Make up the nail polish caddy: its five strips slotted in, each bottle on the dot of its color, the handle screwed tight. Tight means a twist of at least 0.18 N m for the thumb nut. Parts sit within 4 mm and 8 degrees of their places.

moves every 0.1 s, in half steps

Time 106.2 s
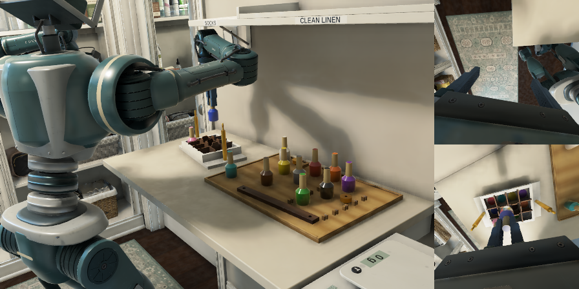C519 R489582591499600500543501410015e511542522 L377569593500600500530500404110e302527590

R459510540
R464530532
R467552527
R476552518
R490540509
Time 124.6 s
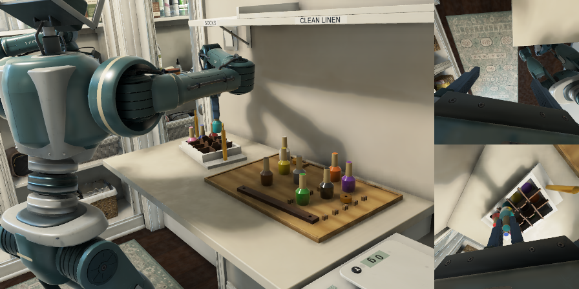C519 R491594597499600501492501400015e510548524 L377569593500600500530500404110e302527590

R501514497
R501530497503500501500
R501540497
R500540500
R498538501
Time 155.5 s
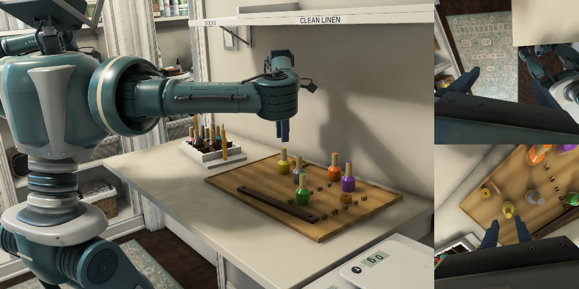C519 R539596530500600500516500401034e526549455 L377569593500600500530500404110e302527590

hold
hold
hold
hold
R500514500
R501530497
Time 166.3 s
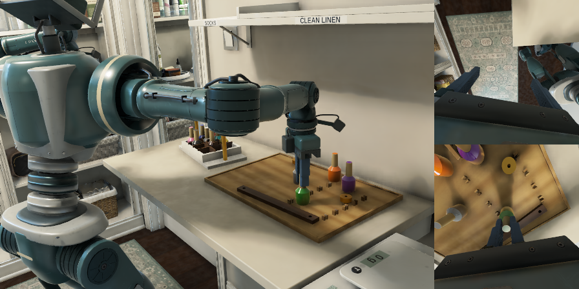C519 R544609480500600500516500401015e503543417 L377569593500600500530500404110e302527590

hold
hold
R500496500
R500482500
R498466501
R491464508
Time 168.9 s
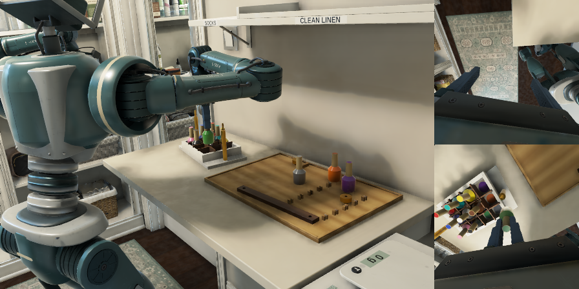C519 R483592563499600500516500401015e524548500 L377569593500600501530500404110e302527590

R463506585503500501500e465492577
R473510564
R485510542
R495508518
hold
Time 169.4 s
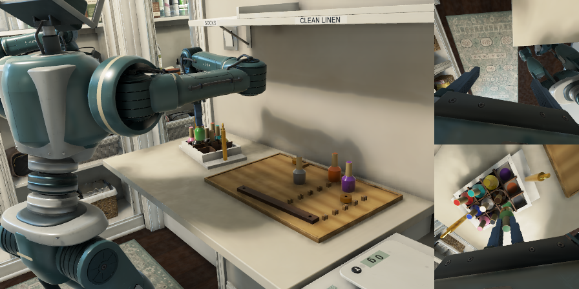C519 R477594578499600501516501401015e517548514 L377569593500600500530500404110e302527590

hold
hold
hold
R502514499503500501500
R502530499504500502500
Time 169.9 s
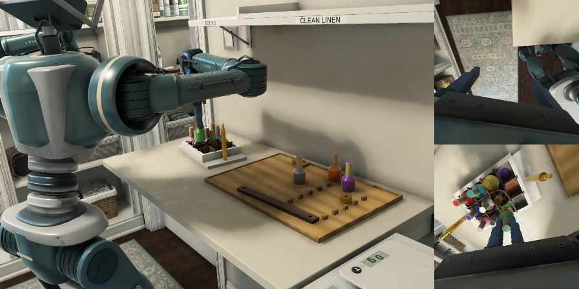C519 R477596578499600502516502401015e518548513 L377569593500600500530500404110e302527590

R501540497
R499540498
R500538500
R500534500
R500528500
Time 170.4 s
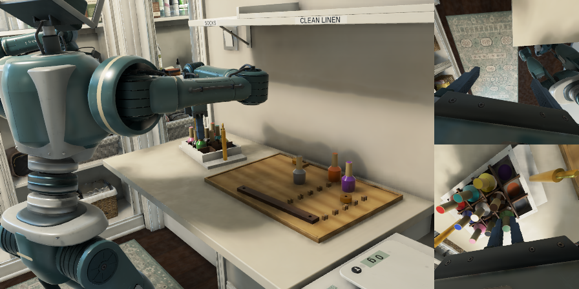C519 R477606578498600503516503401015e518553512 L377569593500600500530500404110e302527590

R500520500
hold
R500502500
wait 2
R500502500500500500515
hold
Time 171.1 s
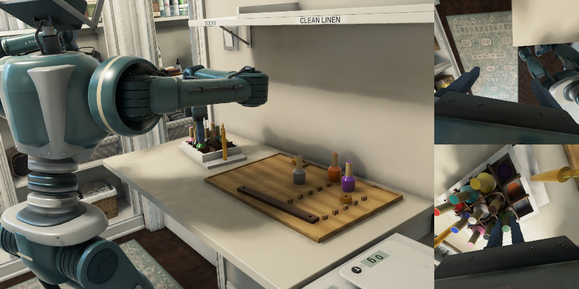C519 R477608578498600503516503401021e518554512 L377569593500600500530500404110e302527590

hold
hold
R500490500
R500474500
R503456498
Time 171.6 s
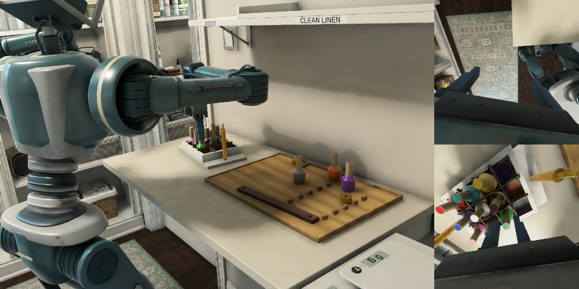C519 R477605578498600503516503401030e518554512 L377569593500600500530500404110e302527590

R507444493
R521440481500500500504
R540438463
R557444445
R567454435
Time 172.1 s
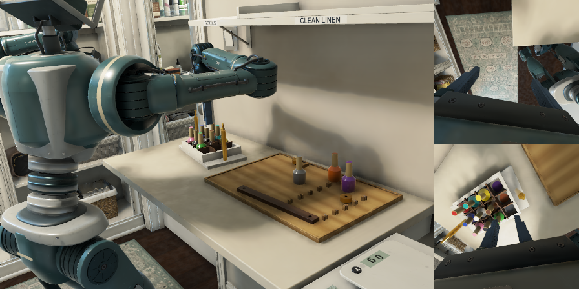C519 R487589568498600503516503401034e523547503 L377569593500600500530500404110e302527590

R572464432497500499500
R574470431
R576476427
R576482427
R576488427497500499500
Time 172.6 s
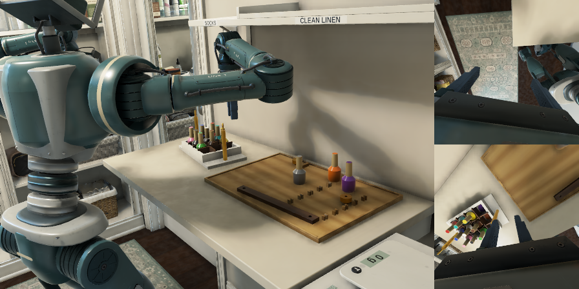C519 R507582549499600503516503401034e528545480 L377569593500600500530500404110e302527590

R576492427
R578496426
R578502426
R576506427
R576512427497500499500
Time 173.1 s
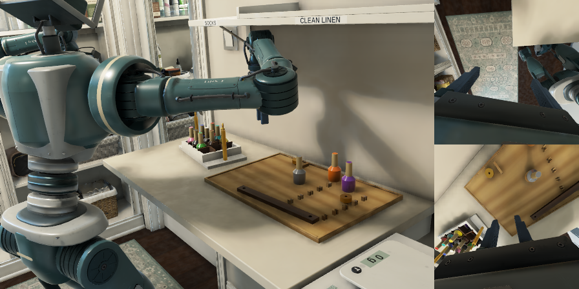C519 R528582529499600502516502401034e527546457 L377569593500600500530500404110e302527590

R577518428
R576526430
R569536434499502498500
R558546444
R542548459499500498500
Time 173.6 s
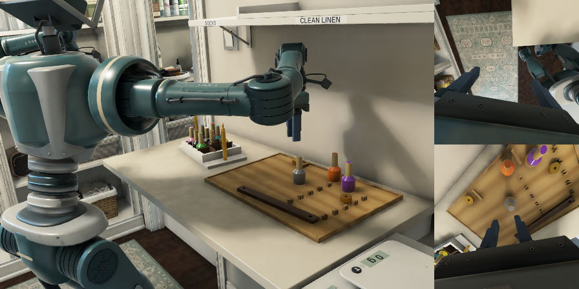C519 R546592512500600500515500401034e522547442 L377569593500600500530500404110e302527590

R523540477
R509528492
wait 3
R500500500
hold
hold
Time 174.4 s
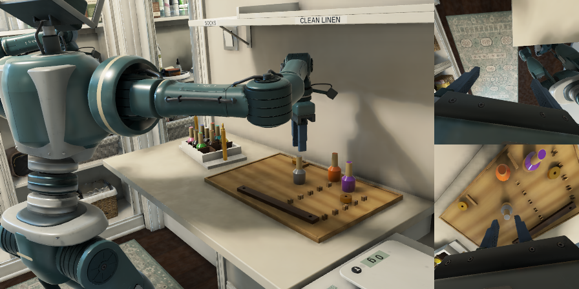C519 R548597510500600500516500401034e521547440 L377569593500600500530500404110e302527590

R498514501
R498530501
R498540501
R498544501
R500538500
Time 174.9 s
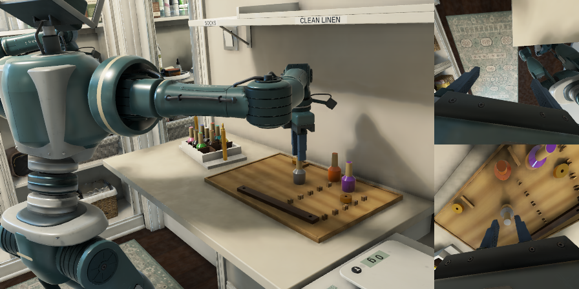C519 R547603510500600500516500401034e521548440 L377569593500600500530500404110e302527590

R500530500
R500518500
hold
hold
R500498500500500500466
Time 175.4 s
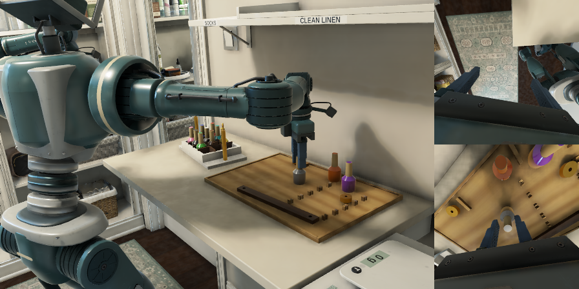C519 R547609510500600500516500401034e521548440 L377569593500600500530500404110e302527590

hold
hold
hold
hold
hold
R500498500
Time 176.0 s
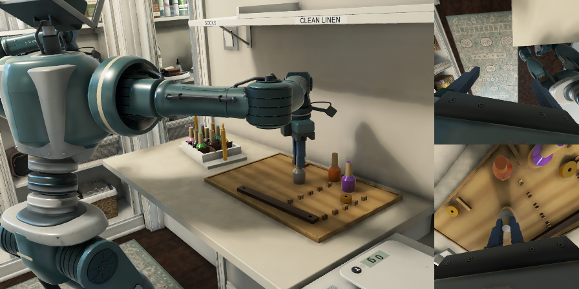C519 R547608510500600500516500401015e521548440 L377569593500600500530500404110e302527590

R500484500
R495470503
R481466515
R462468530
R441472545
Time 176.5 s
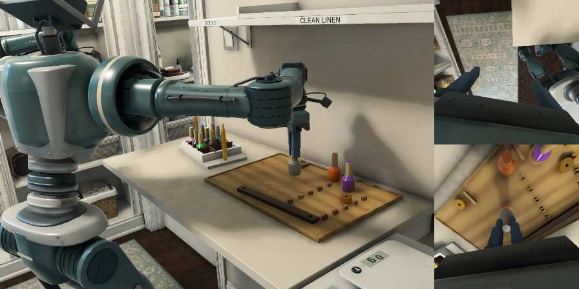C519 R545603512500600500516500401015e521548441 L377569593500600500530500404110e302527590

R422474553e516498535
R411476558e516496542
R408480557e519498550
R407484556e518502555
R408484557e517502568
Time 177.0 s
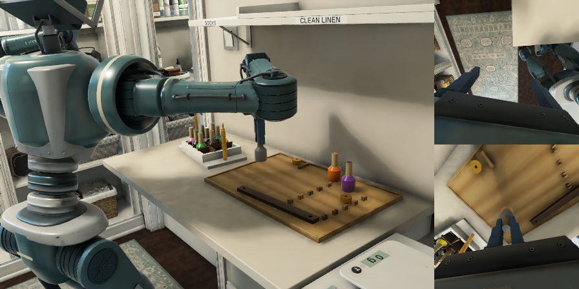C519 R520596528500600500516500401015e526548453 L377570593500600500530500405110e302527590

R409484559e515500576
R409486562e512498586
R412490567503500501500e508494591
R417492570e500496599
R425492578
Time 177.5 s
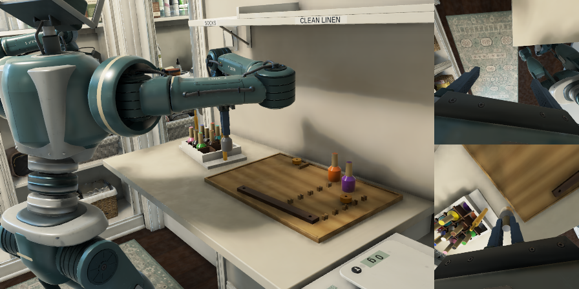C519 R497593546500600501516501401015e528547477 L377569593500600500530500404110e302527590

R431496583
R442502585
R453506580
R468510563
R484512540
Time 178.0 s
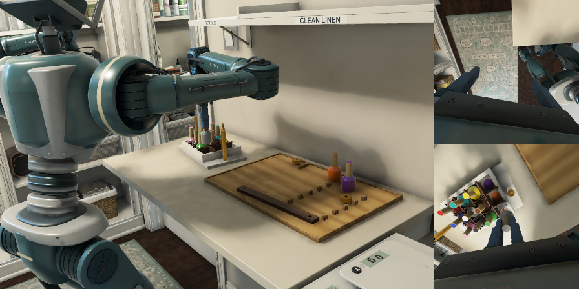C519 R482593566499600500516500401015e523548503 L377569593500600500530500404110e302527590

R495508518
hold
hold
hold
hold
R501514497503500501500
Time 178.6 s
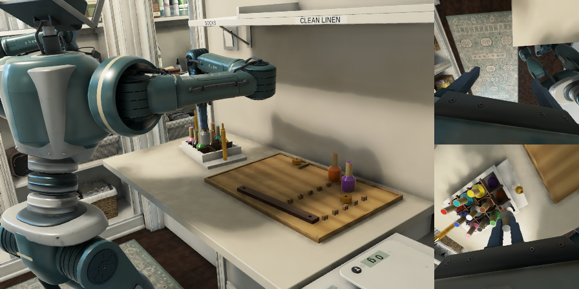C519 R481594569499600501516501401015e522548505 L377569593500600500530500404110e302527590

R501528497
R501538497
R500540500
R500538500
R501532502
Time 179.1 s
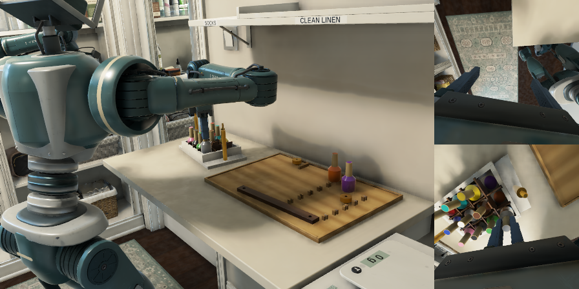C519 R481604568499600502516502401015e522553503 L377569593500600500530500404110e302527590

R500526500
R500520500
hold
R500502500
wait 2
R500504500500500500515
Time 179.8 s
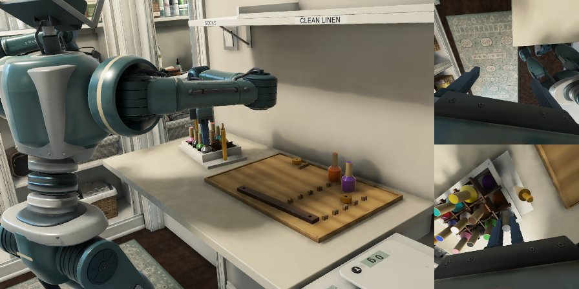C519 R482608568499600502516502401015e522555503 L377569593500600500530500404110e302527590

hold
hold
hold
hold
hold
R500490500
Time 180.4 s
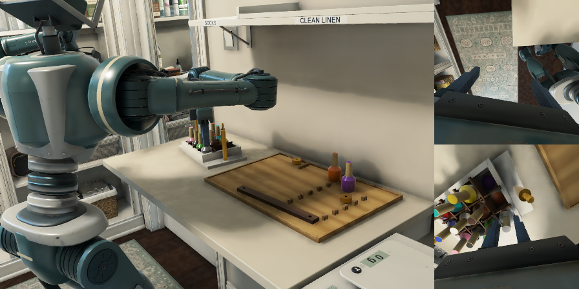C519 R482608568499600502516502401030e522555503 L377569593500600500530500404110e302527590

R500472500
R503456498
R508444494500502500500
R524438486500504500504
R546438471500508500500
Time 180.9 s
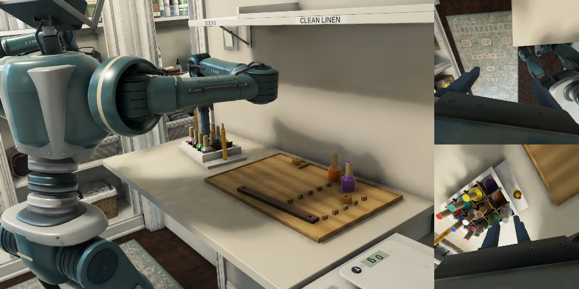C519 R484596567499600503514503401030e523550501 L377569593500600500530500404110e302527590

R564442459498510501500e520468441 Le500500500
R576450451498512501500
R582460450498514501500
R584468446498514501500
R587474446499514498500
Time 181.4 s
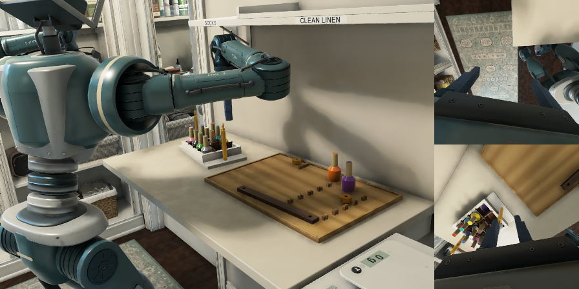C519 R504584554498600502503502400034e528544483 L377569593500600500530500404110e302527590

R587482443499514498500
R587490446499516498500
R590496444498516501500
R590500444498514501500
R589500442499514498500
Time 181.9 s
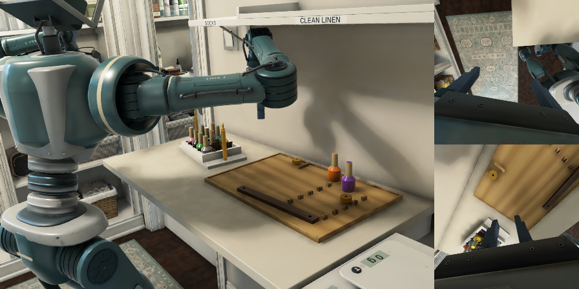C519 R528581539499600501489501401034e528545465 L377569593500600500530500404110e302527590

R587500443499516498500
R588500445499516498500
R588504445499514498500
R588510445499514498500
R587518446498514501500
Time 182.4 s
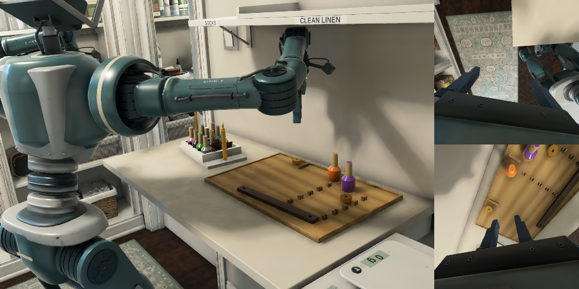C519 R552582524500600501475501403034e526546455 L377569593500600500530500404110e302527590

R584528446498514501500
R576540451499514498500
R566550458501512497500
R548550470499508498500
R526542485e501500497
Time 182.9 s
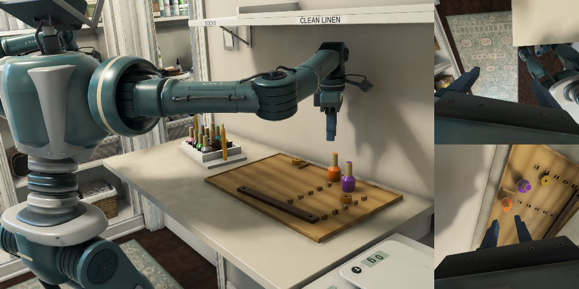C519 R570593512499600500465500406034e525548452 L377569593500600500530500404110e302527590

R509528496
R502512499
hold
hold
hold
hold
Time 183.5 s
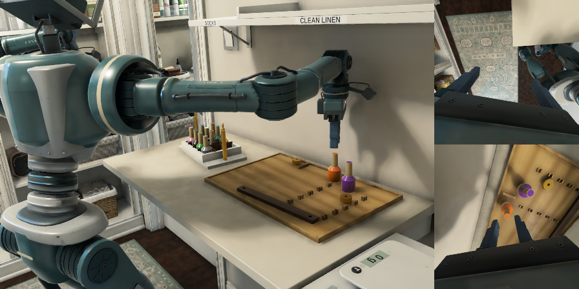C519 R571597511500600500464500407034e525547452 L377569593500600500530500404110e302527590

R500514500
R500530500
R500544500
R500546500
R500540500
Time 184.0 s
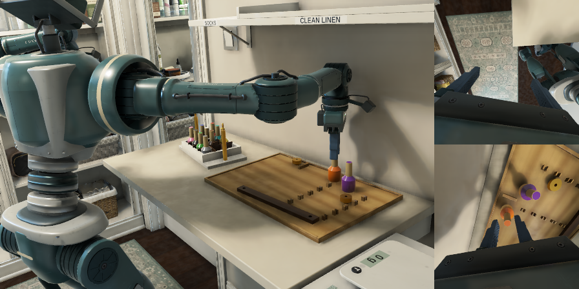C519 R571606511500600500464500407034e525549451 L377569593500600500530500404110e302527590

R500532500
R500518500
hold
hold
R500498500500500500466
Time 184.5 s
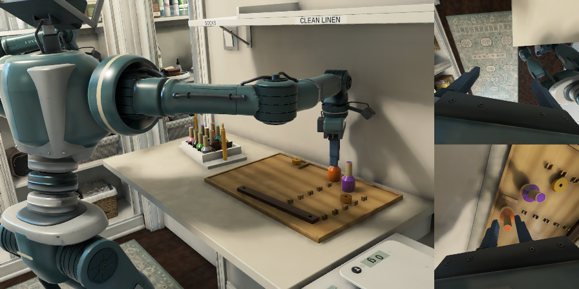C519 R571609511500600500464500407033e525550452 L377569593500600500530500404110e302527590

hold
hold
hold
hold
hold
R500498500
